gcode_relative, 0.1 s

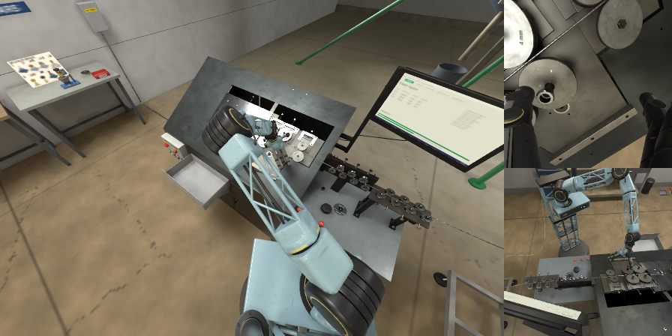R 818 162 1096, 29 -32 -90, -91 -40 -15, 152, tips 0 -93 176, 30 124 158, 0 90 178, -30 124 157. Base. Camera 13 217 1940, 60 10 -80, 16 -99 0

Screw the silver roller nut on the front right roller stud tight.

G91 G1 X-6.8 Y-13.1 Z-0.2
